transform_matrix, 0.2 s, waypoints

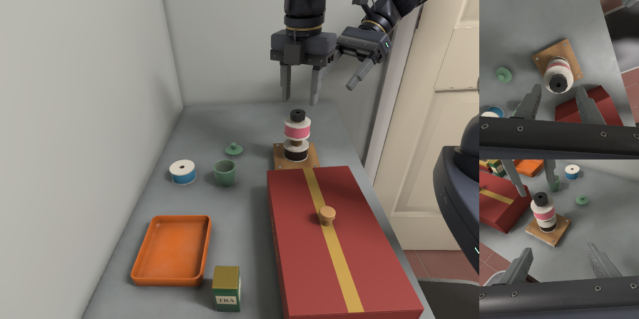R 391 -275 157, 59 45 -67, 61 -79 0, 78. L 483 -160 166, 0 0 -100, -89 46 0, 50. Base. Camera 528 408 415, 13 -80 -58, -99 -11 -6
right matrix: 0.533 0.610 0.586 0.391 0.407 -0.792 0.455 -0.275 0.742 -0.004 -0.670 0.157; gripper: 0.078
left matrix: -0.465 -0.886 -0.003 0.483 -0.886 0.465 0.003 -0.160 -0.001 0.004 -1.000 0.166; gripper: 0.050
base: 0.000 0.000 0.000

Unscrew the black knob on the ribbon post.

right matrix: 0.533 0.610 0.586 0.392 0.407 -0.792 0.455 -0.275 0.742 -0.004 -0.671 0.157
left matrix: -0.703 -0.711 -0.003 0.484 -0.711 0.703 0.005 -0.161 -0.001 0.006 -1.000 0.165
base: 0.000 0.001 0.001
